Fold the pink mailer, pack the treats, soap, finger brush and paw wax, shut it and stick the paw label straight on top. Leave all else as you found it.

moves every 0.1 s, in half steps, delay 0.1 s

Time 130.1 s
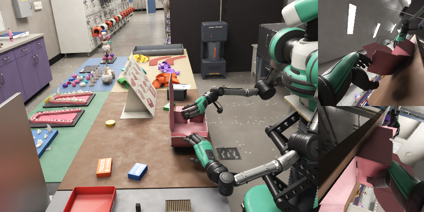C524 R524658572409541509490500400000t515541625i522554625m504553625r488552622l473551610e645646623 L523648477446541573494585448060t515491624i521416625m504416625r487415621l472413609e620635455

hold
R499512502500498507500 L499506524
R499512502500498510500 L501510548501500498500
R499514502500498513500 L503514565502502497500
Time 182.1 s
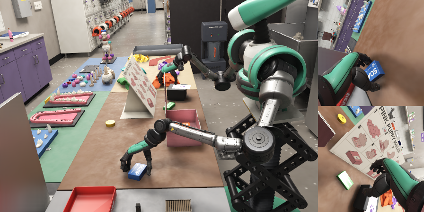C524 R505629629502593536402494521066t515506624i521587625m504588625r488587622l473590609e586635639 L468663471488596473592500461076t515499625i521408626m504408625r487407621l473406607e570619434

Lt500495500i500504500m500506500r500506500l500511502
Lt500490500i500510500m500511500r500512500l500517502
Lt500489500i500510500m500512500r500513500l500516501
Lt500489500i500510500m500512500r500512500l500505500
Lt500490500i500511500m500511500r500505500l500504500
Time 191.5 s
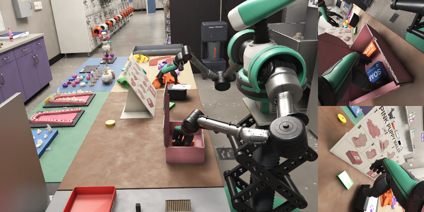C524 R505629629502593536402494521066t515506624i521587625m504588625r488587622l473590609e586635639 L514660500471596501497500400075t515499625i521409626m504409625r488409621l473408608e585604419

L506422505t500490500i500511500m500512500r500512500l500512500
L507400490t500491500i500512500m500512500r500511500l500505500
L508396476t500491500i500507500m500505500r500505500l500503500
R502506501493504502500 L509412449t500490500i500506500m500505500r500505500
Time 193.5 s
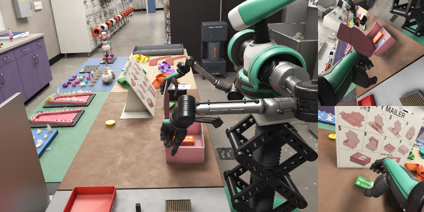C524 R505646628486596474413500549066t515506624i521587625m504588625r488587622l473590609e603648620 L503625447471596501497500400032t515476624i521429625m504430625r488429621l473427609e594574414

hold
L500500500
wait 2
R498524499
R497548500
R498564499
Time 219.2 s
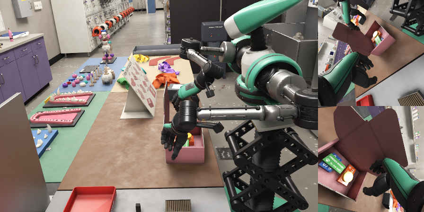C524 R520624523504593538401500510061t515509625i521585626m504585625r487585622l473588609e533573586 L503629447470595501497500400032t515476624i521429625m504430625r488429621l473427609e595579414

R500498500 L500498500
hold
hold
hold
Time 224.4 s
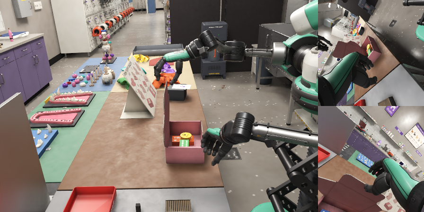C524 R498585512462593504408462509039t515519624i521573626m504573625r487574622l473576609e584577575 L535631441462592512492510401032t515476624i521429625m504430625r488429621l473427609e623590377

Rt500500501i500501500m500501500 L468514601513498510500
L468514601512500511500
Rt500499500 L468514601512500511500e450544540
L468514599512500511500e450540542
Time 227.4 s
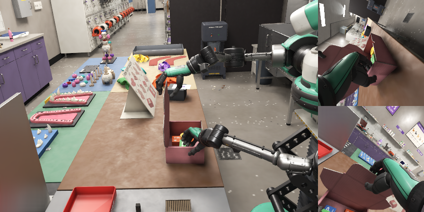C524 R499600511462593504408462509030t515525624i521569625m504570625r487570622l472572609e585585577 L521651483449582526490524403019t515470624i521435625m504437625r488436622l472434609e605614395

Rt500504500i500495500r500495500l500495500 Li501500500m500501500r500502500l500503500
Rt500504500i500495500m500495500r500494500l500495500 Lt501491497i500503499m500503499r500504500l500504500
Rt500504500i500495500m500495500r500494500l500494500 Lt502482493i500509497m500506498
Rt500504500i500495500m500495500r500494500l500494500 Lt503476490i499512496m500507497r500505499
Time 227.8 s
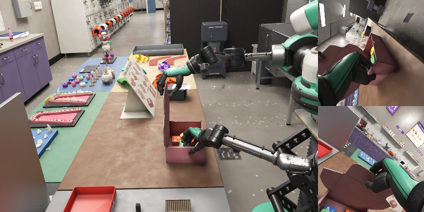C524 R499600511462593504408462509020t515529624i521564625m504564625r487564622l472566609e585585577 L521651483449582526490524403010t515465624i521440625m504441626r488442622l473440609e605614395

Rt500504500i500495500m500495500r500494500l500494500 Lt502478491m500507497r500505498
Rt500504500i500495500m500495500r500494500l500494500 Li499510496m500508496r500506498l500502500
Rt500504500i500495500m500495500r500494500l500494500
Rt500504500i500495500m500495500r500495500l500494500 Lt502480492i500509497m501508497r501505498
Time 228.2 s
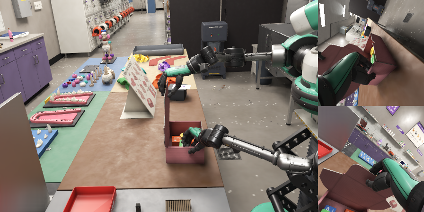C524 R499600511462593504408462509009t515534624i521558625m504558625r487556622l472559610e585585577 L521651483449582526490524403005t515463623i521444624m504442625r487443622l473444609e605614395

Rt500505500i500495500m500495500 Lt502482493i500507497m501507497
Rt500501500m500498500r500497500l501498499 Lt502483494
Rt500510497i499496498m500499499r501497499l501498499 Lt502485495i499506498m500506498r501504499
Rt502519493i499492496m500498498r501496498l501497499 Lt501486495i499505498r500503499
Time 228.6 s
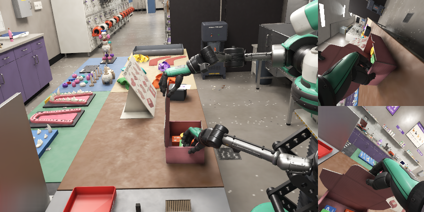C524 R499600511462593504408462509002t515536625i521552626m504553625r487552622l472555610e585585577 L521651483449582526489524403005t515463624i521444624m504442625r487443622l473445609e605614395

Rt503526488i499489494m500496497r501495498l501498499 Lm500505498
R500498500t503524489 Lt501488496i500504499
Rt502525489i499488495m500495498l501497499
Rt502524490l501498499 Lt501489497
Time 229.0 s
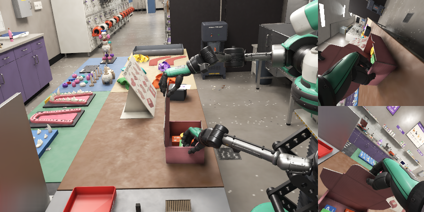C524 R499600511463593504408463509000t516538624i521551624m504552624r487551622l472555609e585585577 L521651483449582526490524403006t515464624i521443625m504442626r487443622l473445609e605614395

Rr501495497 Lt501490497i500503499
Lt501491497m500504498
Lt501492497i500502499
Li500501499
R502498501500502500500 Lt501492498
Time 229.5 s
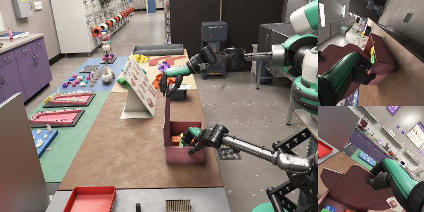C524 R499600511463593504408463509000t515538624i520551625m504551624r487551622l472555609e585585577 L521651483449582526490524403007t515464624i521444625m504442626r487443622l473445609e605614395

Lt501489497i500503499m501504498
R503496500 Lt502484494i499506498m501506497r501504498
Lt502483494
hold
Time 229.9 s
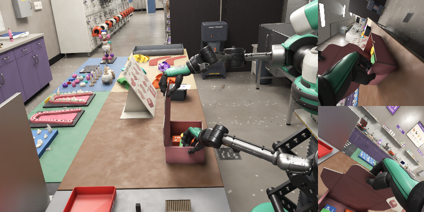C524 R499600511463593504408463509000t515538624i520551625m504551624r487551622l472555609e585585577 L521651483449582526490524403006t515464624i521444624m504442625r487443622l473445609e605614395

Rr501496498l500499500 Lt502485495
L502500501r501503499
R503500502501502508500e503498510
R509502504502502524500 L502504501
R515502506502500534500 Lt502486496i500504499m500506498
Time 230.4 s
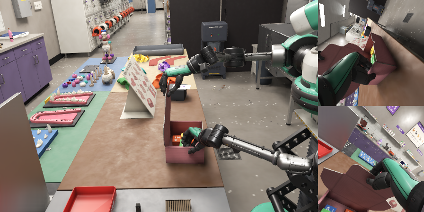C524 R499600511462592504408461509000t515538624i520551625m504551624r488551622l472555609e585584577 L521651483449582526490524403006t515464624i520444624m504442625r488443622l473445609e605614395

R518502506503500540500
R518504506503502540500 Lr500504498
R516506505503502540500 Lt502489496
R516508505503502540500e511520518 Lt502492497i500503499m500505498r500503498
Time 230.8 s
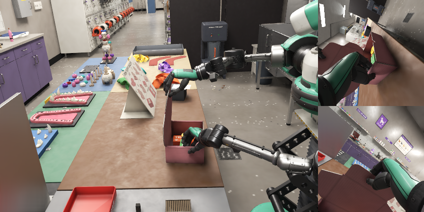C524 R502600512440580506421439508000t515538624i520552625m504551624r488551622l472555609e587589583 L521651483449582526489524404006t514463624i520443625m504441626r488442622l473445609e605615395

R519512505501502541500e511522516 Lt502494498i500502499
R522516504501502541500t502524490r500497499l501497499e510528510 Lt502495499i500501500m500504498
R522518504501502541500e510530507 Lm501505498r501502499
R521522506503502540500 Lt502493498i500503499m501506497
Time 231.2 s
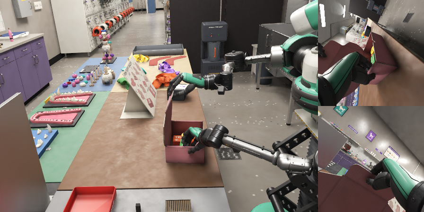C524 R505601512423563507437422506000t515538624i520552625m504551624r488551622l472556609e589593586 L521651483449582526489524404007t514464624i520443625m503441626r487442621l473445609e605614395

R519528505503502540500
R516534505501502541500 Lt502495498i500502499m500505498r500502499
R514538505501504541500 Lm500506498
R508546506501504541500t501522491m501494497r501495498l500497499e501534478 Lt502494498i500503499
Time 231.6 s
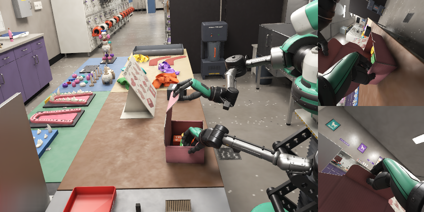C524 R510604511407536509464407503000t516539624i520552625m504552624r487552622l472556609e591599586 L521651484449582526489524404007t514463624i521443625m504441626r488441621l473445609e605614395

R504558508503504540500e499534472 Lt502490497i500505498m501507497
R500554507501502531500 Lt503488496i500506498m501508496
hold
R495514506
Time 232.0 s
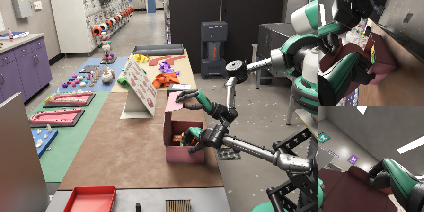C524 R512611511401510510490401501000t516539624i520552625m505552624r487552622l473553609e591605581 L521651484449582526489524404006t514463624i521443625m504441626r487441621l473445609e605615395

Lt503487496i500507498
hold
hold
R491526508500502500500t501517493i500491496m500495497r501496498 Lt502489497i499506498
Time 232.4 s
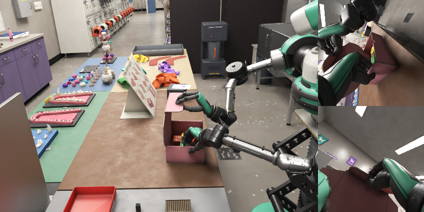C524 R512612511401508510492400501000t516539624i520551625m505552624r487552622l472553608e591606581 L521651484449582526489524404006t515463624i521443625m504441626r487441621l473445609e605615395

R484542508t500506498i500497499m500498499r500499499 Lt502490497i499505498
R481554508t500499500i500501500m500501500r500501500l500501500 Lt502492497m500507497
R480554507t500499500i500501500m500501500r500501500l500502500 Lt502493498i500504499
R474554508t500499500i499500499m500499499r500500499l500503500 Lt502494499i500503499m500506498r500501500
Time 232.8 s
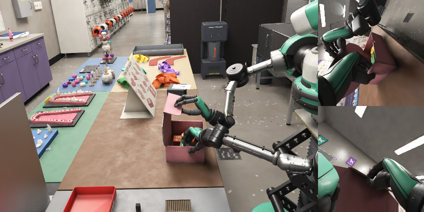C524 R510616511401506510494400500001t516538624i520553626m505554625r487553622l472553608e591609579 L521651484449582526489524404006t514463624i521443625m504441626r487441621l473445609e605615395

R471550508499502494500t500500499i499499499m500497498r501499499l500503500 Lt503494498m500507497
R478538506t500499498i499503498m500498497r500504499l499507500
Rt500492499i501511499m500506498r500511498l499512501 Lt502495498m500506497
Rt500492500m499508498r501512499 Lt502496499i500502499
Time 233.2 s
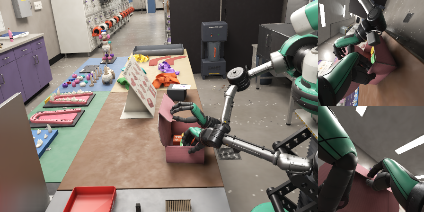C524 R506625512401507510493400500009t515534624i519557625m505560626r487557623l472557608e592612575 L521651484449582526489524404006t515463624i521443625m504441626r487441621l473445609e605615395

Rm499507499r501507499l500508500 Lt502492498i499504499m501507497r501502499
Ri501502501l501504500 Lt503489497i499505498
Rm499501500 Lt503488496i499506498m501508497
Rm499499500 Lt503489497
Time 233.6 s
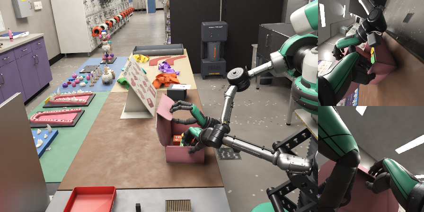C524 R506626512401508510492400501027t515527624i521568625m504570624r487568621l472569609e592612575 L521651484449582526489524404006t515463624i521443625m504441626r488442621l473445609e605615395

R507492500500500497500t500493501i500506500m499506500r500507500l500507500e497490508 Lt503491497i500505498r500501500
R523478500499502494500t500488500i500513499m500511500r500512500l500511500e500484520
R532468501498502489500t500483500i500521498m500516500r500514501l500516500e501482528 Lt502492498i500504499
R530466500499502484500t500482500i500525498m501516501r500516500l500515499 Lm500507497
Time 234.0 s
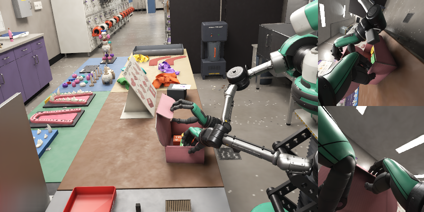C524 R508624512401510511490401501039t515521625i521574626m503575625r487574621l473575609e591611577 L521651484449582526489524404006t515463624i521443625m504441626r488441621l473445609e605615395

R523470500499500482500t500481500i500521499m501518500r500518500l500514498
R514474498499500482500t500481499i500514500m501517500r500520500l500513496 Lt502493498
R508476499498500483500t500483498i500506501m500516500r500516499l500512495 Lt502494498i500503499m500506497
R508476499498500483500r500509499l499510495 Lt502496498i500502499
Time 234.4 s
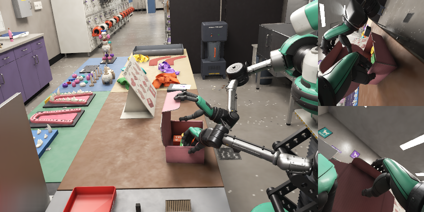C524 R513619512403522511478402502085t515498625i521602624m504597625r487596622l472594607e592608582 L521651484449582526489524404006t515463624i521443625m504441626r488441621l473445609e605614395

R504482498499500482500i500502500r500505500 Lt502496499i500501499m500505498
R498490496500500477500m500501500r500503500 Li500502499m500506498
R491496496498500476500e495486504 Lt502491498i500504499
R488498496497500475500e495484504 Lt503486495i500506498m500508496
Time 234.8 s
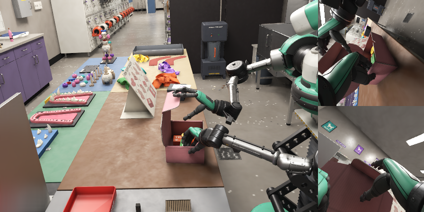C524 R513616512407535511465406504096t515487623i521605625m504607625r487607622l472604602e592606585 L521651484449582526490524404007t515464624i521443625m504441626r488441621l473445609e605614395

R488498496497500475500 Lt503487496
R487498498498500476500 Lt503489497m501508497l500501500
R484496498498500476500 Lt503491498i499505499m501508497
R482494497498500476500
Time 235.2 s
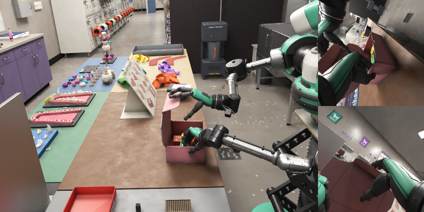C524 R511616511414551510450414506096t515487623i521605624m504607625r487607621l472604602e591603585 L521651483449582526489524404006t515463624i521443625m503441626r488441621l473445609e605615395

R482494497498500476500 Lt502492498i500504499m500507497
R480494497498498476500 Lt502495498i500502499m500506497r500499500
R478494499497498475500e491478496 Lt502496499m500505498
R478494499497500475500 Lt502497499i500501499
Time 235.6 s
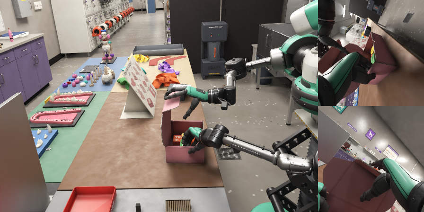C524 R508615511424564509436424508096t515487623i521605624m504607625r487607621l472604602e590601584 L521651483449582526490524404006t515464624i521443625m504441626r488441621l473446609e605615395

R484500498498500476500 Lt501498499m501504498
R492510497500500480500 Lt502497499m501505498
R500520497501500483500 Lt502495499i500503500
R504524498498500483500 Lt502491498i500505499m500507498r500501500
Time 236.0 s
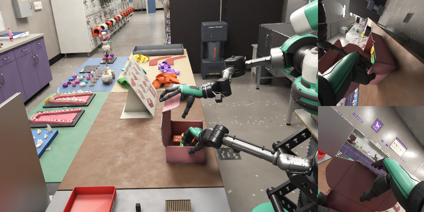C524 R505616511435575507425434509096t515487623i521605624m504607625r487607621l472604602e589598583 L521651483449582526490524404007t515464624i521443625m504441626r488440621l473446609e605615395

R504524498498500483500 Lt502486496i499507498m500508497r500502500
R502524497499500484500 Lt502488496i499506498
R514520495500500487500 Lt502492497i499504498m500506497r499500500
R535518497 Lt502495499i500503499
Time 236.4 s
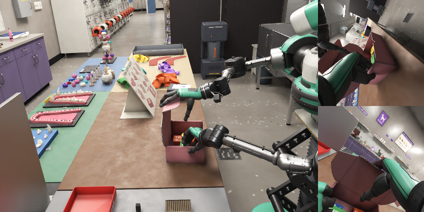C524 R506621510444583507418444510096t515487623i521608624m504607625r487607621l472604602e589599582 L521651483449582526490524404006t514463624i521443625m504441626r488441622l473446609e605615395

R552518494e508506513 Lt502497499i500502499
R558522494i500493503e508506513 Lm501505498r501501500
R555524494i500491504 Li500502499
R555528494i500490504
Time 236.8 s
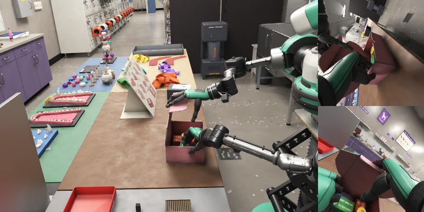C524 R515622509446584506417445510096t515487623i521612622m504607625r487608621l472604602e590599584 L521651484449582526490524403007t514464624i521443625m504441626r487440621l473446609e605615395

R554532496i500488504 Lt502493498i500503499m500506497
R554536496i500489504 Lt502491498i500504499m500507497r500502499
R541530496i500490503 Lt503490497i500505498
R522514497500500497500 L500502497
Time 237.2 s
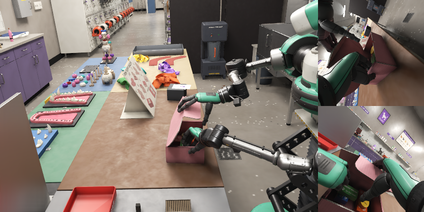C524 R524626508446584506417446510096t515487623i521606624m504607625r487607621l472604602e591603585 L521651484449582526490524404007t515464624i521443625m504441626r488441622l473446609e605615395

Lt503491497r500501500
Ri500499501 Lt502492498
Ri500500501
Ri501500500
Ri500499500
